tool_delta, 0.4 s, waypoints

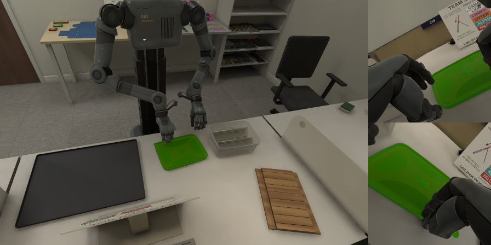R -30 794 721, 2 100 0, 35 -1 -94, 0, tips 17 37 123, 24 51 124, 6 52 123, -13 40 60. L 112 751 790, -6 88 -47, -34 42 84, 42, tips 17 -18 123, 26 -76 125, 6 -76 124, -15 -76 121. Base. Camera 814, 5 68 73, 100 -7 0

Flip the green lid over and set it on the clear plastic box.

R481450499500499502500t501509498i500495498m500496499r500501498 L500500500499500500501t500500500i500500500m500500500r500501500 B500500500
